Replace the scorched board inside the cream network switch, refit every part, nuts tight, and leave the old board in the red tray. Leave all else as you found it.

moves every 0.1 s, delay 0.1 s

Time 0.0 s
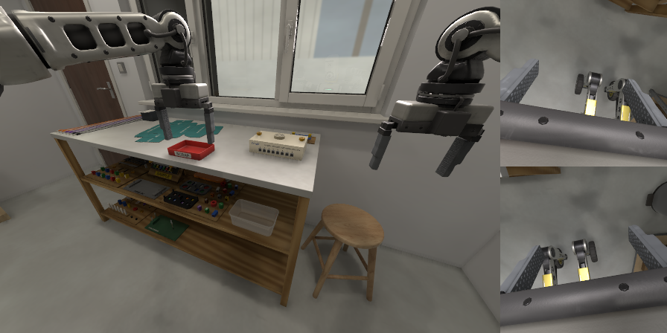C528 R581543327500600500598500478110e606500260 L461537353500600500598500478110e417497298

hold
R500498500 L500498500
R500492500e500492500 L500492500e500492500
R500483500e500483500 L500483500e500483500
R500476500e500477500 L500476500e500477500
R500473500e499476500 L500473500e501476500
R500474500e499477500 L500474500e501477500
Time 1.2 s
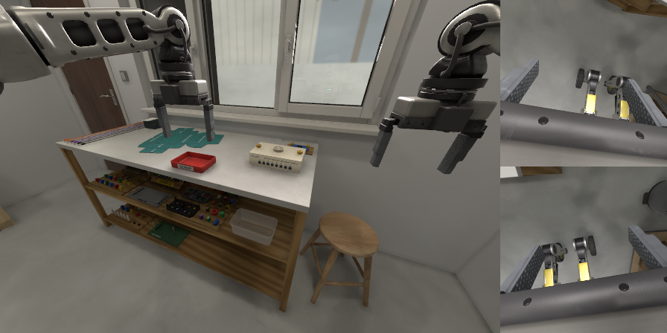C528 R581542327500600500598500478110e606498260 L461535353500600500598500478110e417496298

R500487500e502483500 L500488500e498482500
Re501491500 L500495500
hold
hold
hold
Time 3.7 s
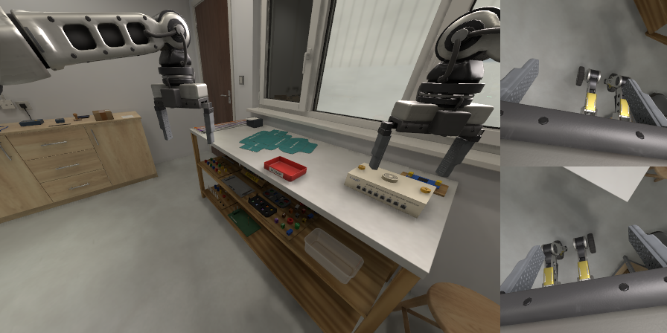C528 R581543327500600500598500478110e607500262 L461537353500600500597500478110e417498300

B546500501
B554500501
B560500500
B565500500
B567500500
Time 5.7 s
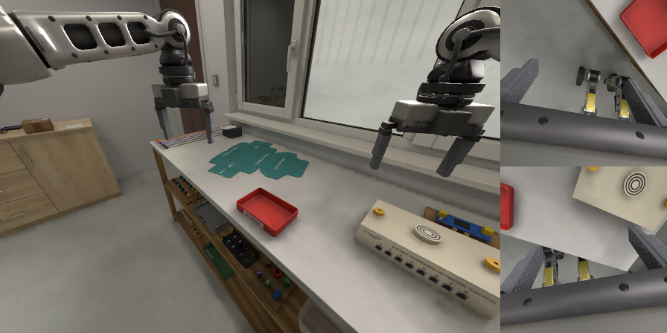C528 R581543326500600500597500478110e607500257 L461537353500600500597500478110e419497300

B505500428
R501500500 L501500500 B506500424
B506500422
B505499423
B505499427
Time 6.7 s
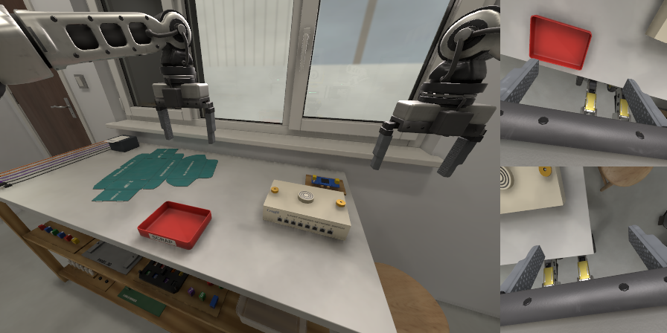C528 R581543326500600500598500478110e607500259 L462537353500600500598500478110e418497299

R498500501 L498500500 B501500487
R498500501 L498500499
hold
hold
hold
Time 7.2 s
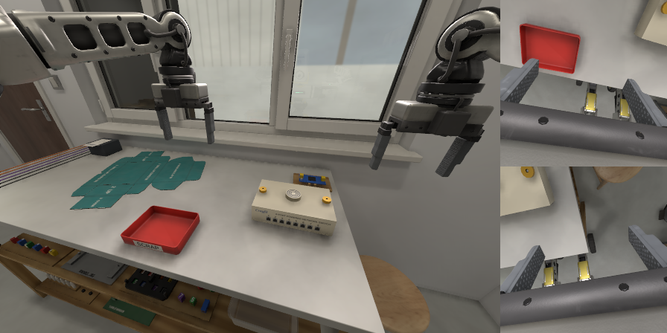C528 R581543327500600500598500478110e606500260 L461537353500600500597500478110e417497298

hold
B501500500
B503500500
B506500500
B508500501
B509500501
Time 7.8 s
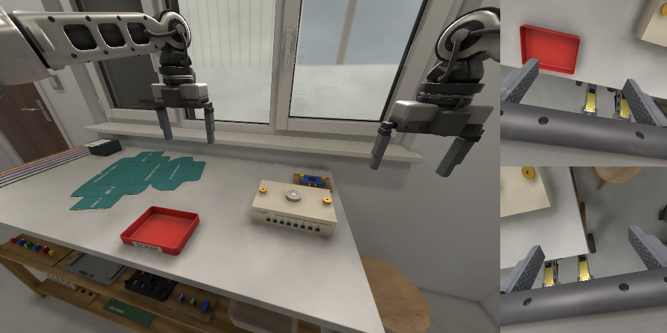C528 R581543327500600500598500478110e606500261 L461537353500600500597500478110e417497298

B508500501
B506500500
hold
hold
hold
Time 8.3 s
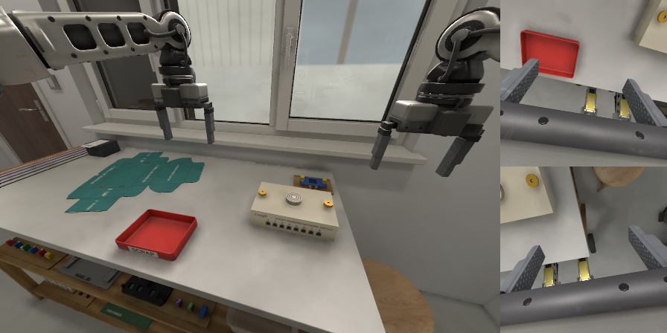C528 R581543327500600500598500478110e606500260 L461537353500600500598500478110e417497298

hold
hold
hold
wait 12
R499502502500509500460 L502501501500500500460
R497505504500520500460 L505503501500500500460
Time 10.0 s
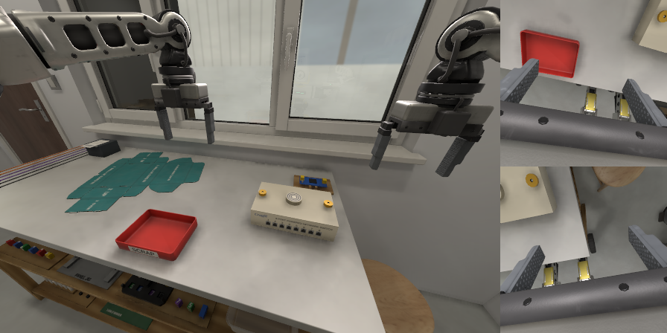C528 R581544327500600500596500473095e606500260 L461537353500600500598500478092e417497298

R494509508500534500460 L509507502500500500460
R493511510500546500470 L513510503500500500470
R492512511500553500500e489495508 L517513505500501500500
R492513511500555500500e488494508 L520515506
R492513512500555500500e488496509 L522516506
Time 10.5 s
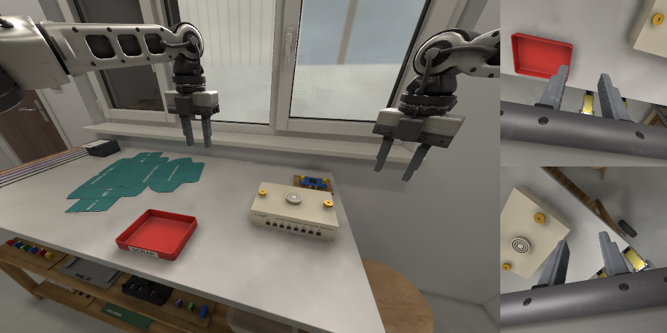C528 R577549332500600500546500411040e601499264 L469543355500600500597500477040e422499301

R492513512500554500500e487497509 L522516506
R492512512501554500500 L523517506
R491512511501555500500 L523516505500501500500
R492513511500555500500e492506511 L522516505
R492513511500555500500e492508512 L522516506
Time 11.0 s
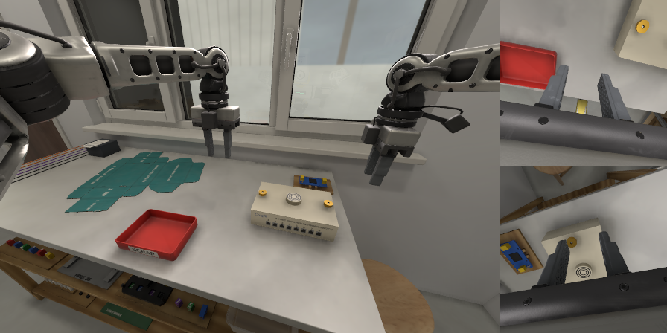C528 R573556338500600500450500413040e595499269 L481551358500600500597500476040e431502306

R492513512500555500500e493509512 L523517507
R491512512500555500500 L523517506
R492513512500555500500e492509511 L522516506500501499500
R492513511500555500500e491509510 L522516506
R492513511500555500500e489507510 L522516506
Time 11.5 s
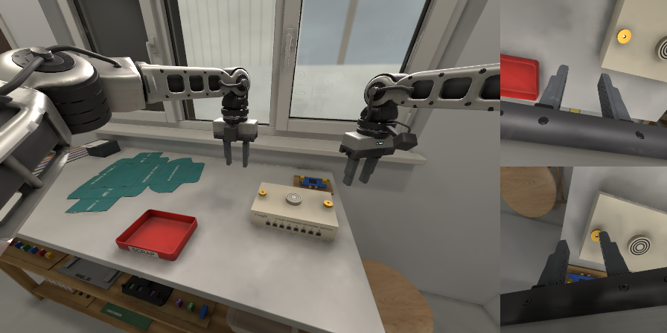C528 R568563344500600500400500495040e590503276 L493560361500600499597500475040e442506311

R492513511500555500500e490508510 L523516505501501500500
R491512512501554500500e490508510 L522516506
R492513512500554500500e491513511 L522517506
R492513511500555500500 L521516506
R493514509500555499500 L520516505500501500500
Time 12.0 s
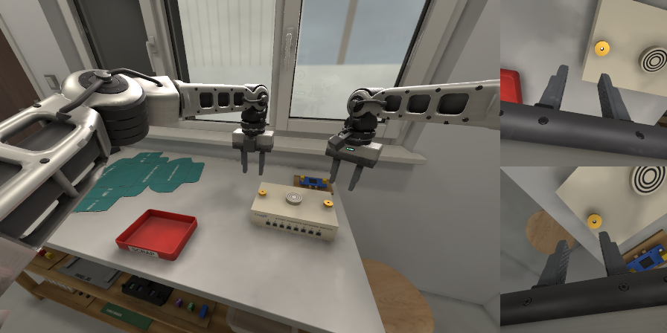C528 R564570350500600500442500582040e585508281 L504569365500600500597500474040e454512313

R494514507500555499500e492510508 L517518504
R495515506500555500500 L513520504
R498517505500554500500e498512505 L508519503
R498516503500551500500e500510503 L505517501
R499513501500541500500 L502513500
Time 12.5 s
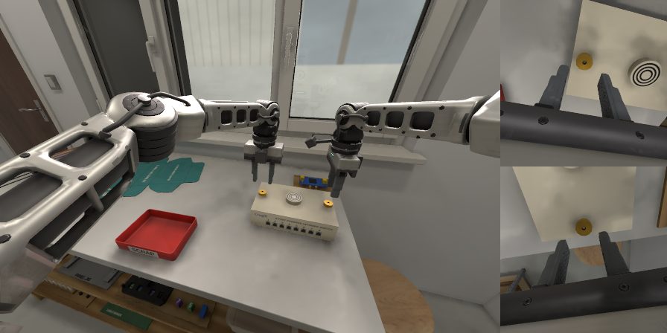C528 R561578353500600500536500593040e582514285 L511578366500600500596500473040e461519314

R500509500500528500500 L500508500
R500505500500514500500 L499503500
hold
hold
R500500500500500500500
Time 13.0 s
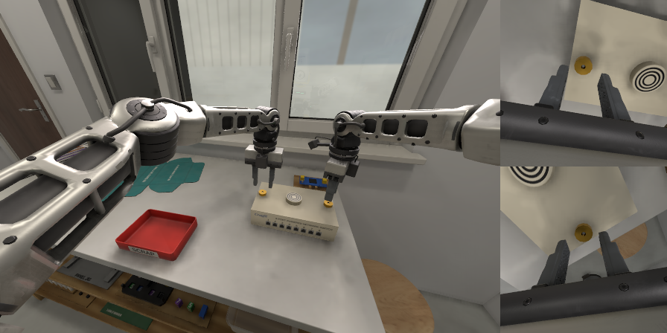C528 R561581353500600500559500581040e582514285 L511581366500600500596500473040e461520314

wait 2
R500508500500503500500 L500508501500501500500
R500516499501505500500 L500517501
R501521499 L500522500500501500500
R501519500500501500500 L500519500
R500513500 L499513500
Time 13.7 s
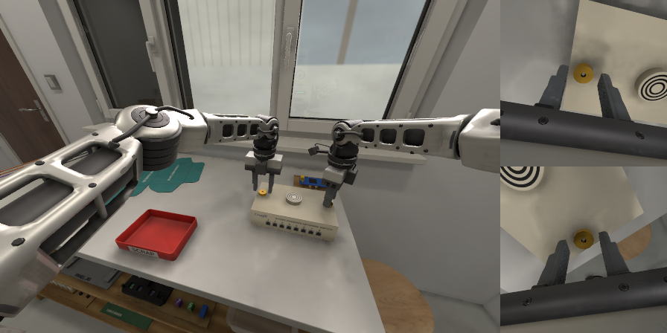C528 R562588353500600500563500578040e582517285 L511588366500600500596500472040e460523315

R500507500 L500506500
L500501500
R500500500
R499499501500500500460 L500500500500500500460
hold
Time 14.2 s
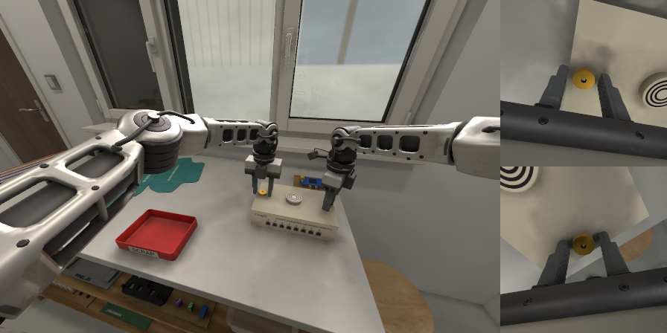C528 R562590353500600500563500578024e582518286 L510590367500600500596500472028e460524315

R500500500
hold
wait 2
R500500500500475500500 L500500500500475500500
R500500500500450500500 L500500500500450500500e503494498
R500500500500440500500 L500500500500440500500
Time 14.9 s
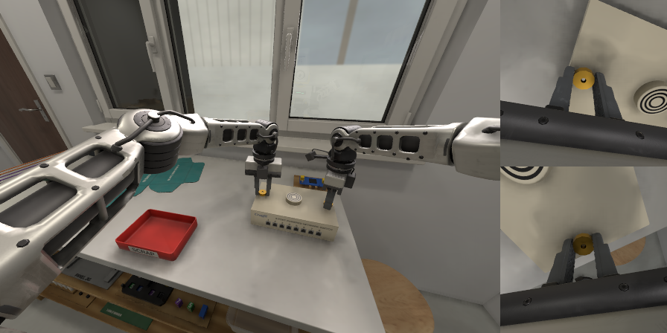C528 R562590353500600500532500595024e583519286 L510590367500600500600500507026e461523315

R500500500500439500500 L500500500500439500500
R500500500500439500500 L500500500499438500500
R500500500500438500500 L500500500499438500500
R500500500500438500500 L500500500500439500500
R500500500500439500500 L500500500500439500500
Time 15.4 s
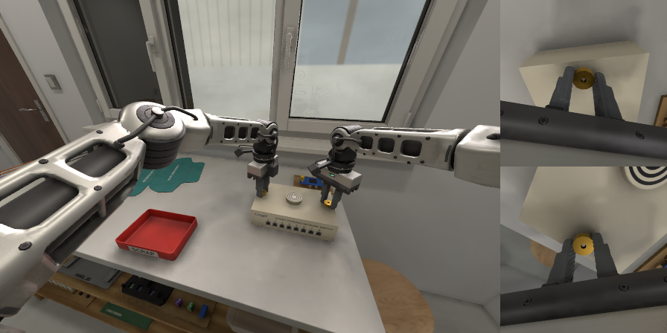C528 R562590353500600500429500570024e585523286 L510590366500600500538500593026e462521315

R500500500500439500500e501502500 L500500500500439500500e501500501
R500500500500438500500 L500500500500438500500
R500500499500438500500 L500500500500438500500
R500500499500439500500 L500500500499439500500e500503501
R500500499500439500500 L500500500499439500500
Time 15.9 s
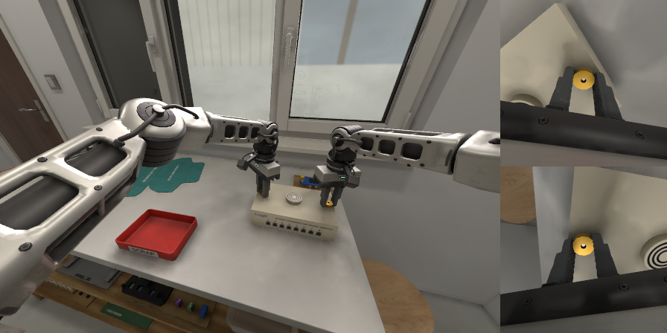C528 R561590353500600500406500467024e586525286 L510590366500600500433500574026e462521314

R500500500499438500500 L500500500500438500500
R500500500499438500500 L500500500500438500500e500502501
R500500500500439500500 L500500501500438500500
R501500500500439500500 L500500500500438500500
R501500500500438500500 L500500500500439500500e499500500
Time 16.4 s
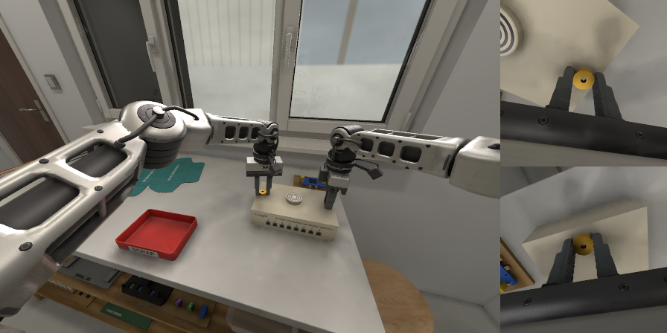C528 R561590353500600500489500401024e587527286 L511590366500600500404500471026e462521314

R501500500500438500500 L500501500500439500500
R501500500500439500500 L500501500500438500500
R501501500500439500500 L500501500500438500500e499502501
R501501500500440500500 L499501500500441500500
R500501500500450500500 L499501500500450500500
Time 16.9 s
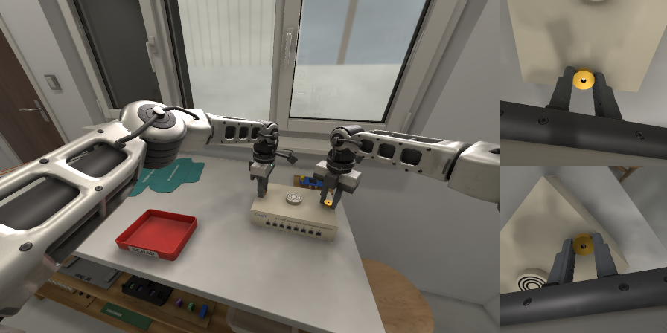C528 R561590353500600500585500447024e587529286 L511590366500600500483500401026e462521315

R500501500500466500510 L499501500500466500510
R500501500500504500500e499496500 L500501500500503500508
R500500500500540500500 L500500500500540500500
R500499500500558500500 L500499500500558500500
R500500500500561500500 L500500500500561500500
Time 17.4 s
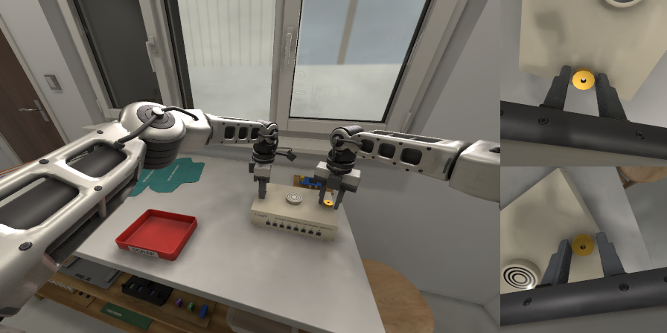C528 R562590353500600500571500430034e587528286 L510590366500600500463500407034e462522315

R499500501500561500500 L500500500500562500500
R499499500500561500500 L500500500500562500500
R500499500500562500500 L500500500500561500500
R500500500501562500500 L500500500500561500500
R500501500500561500500e498494500 L500500501500561500500
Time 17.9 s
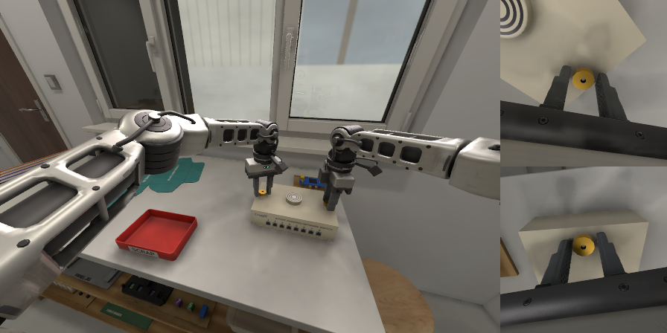C528 R561590353500600500467500405034e587527286 L510590366500600500400500493034e460525316

R500500500500561500500 L500500500500562500500
R500499500500561500500 L500500500500562500500
R499500500500561500500 L500500500500561499500
R500501500500562500500 L500500500500561499500
R500500500500562500500 L500500500500562500500
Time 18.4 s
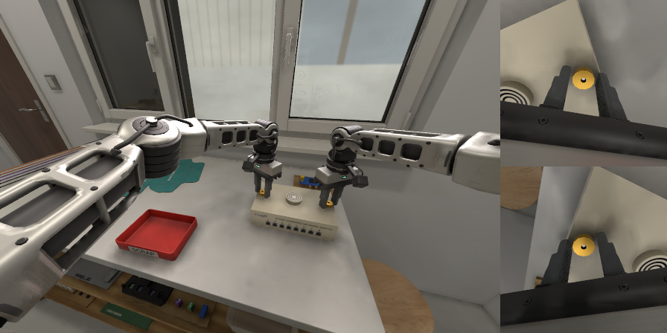C528 R561590353500600500401500488034e586524286 L510590366500600500451500587034e459527316

R500500500500561500500 L500500500500562500500e501500500
R500500500500561500500 L500500500500561500500
R500500500500562500500 L500500500500561500500
R500500500500562500500e496492500 L500501500500561500500
R500500500500561500500 L500500500500561500500
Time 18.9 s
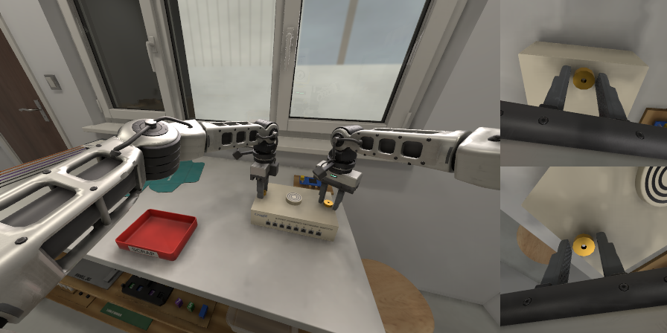C528 R561590353500600500446500584034e585522286 L510590366500600500557500582034e459528316

R500499500500561500500 L500500500500562500500
R500500500500561500500 L500500500500562500500
R500500500500560500500 L500500500500559500500
R500500500500550500500 L500500500500550500500
R500500500500534500483 L500500500500534500483
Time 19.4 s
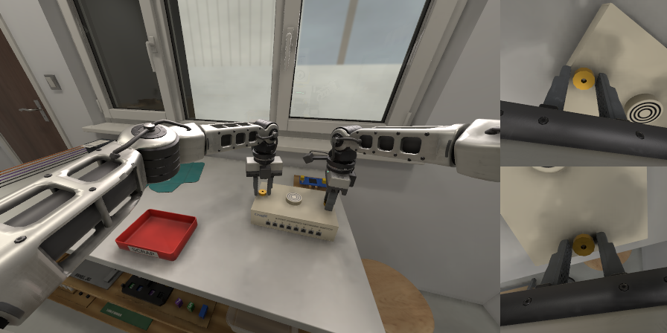C528 R562590353500600501547499588034e583519286 L510590366500600500600500491034e459530317

R500500500500496500500 L500500500500496500500
R500500500500460500500 L500500500500460500500
R500500500500442500500 L500500500500442500500
R500500500500439500500 L500500500500439500500e501495499
R500500500500438500500 L500500500500439500500
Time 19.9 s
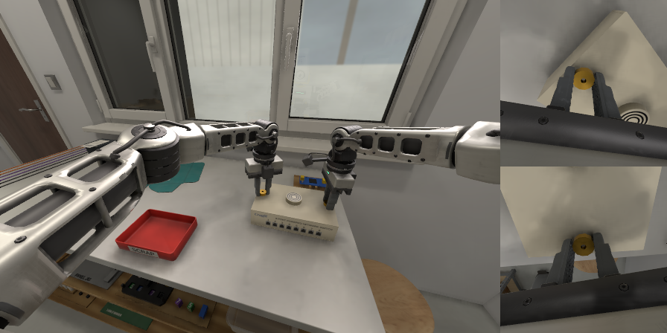C528 R562590353500600500488500599026e584521286 L510590366500600500587500549024e459529316

R500500500500438500500 L500500500500438500500
R500500500500439500500 L500500500500438500500
R500500500500439500500e500502501 L500500500500439500500
R500500500500438500500 L500500500500439500500
R500500500500438500500 L500500500500438500500
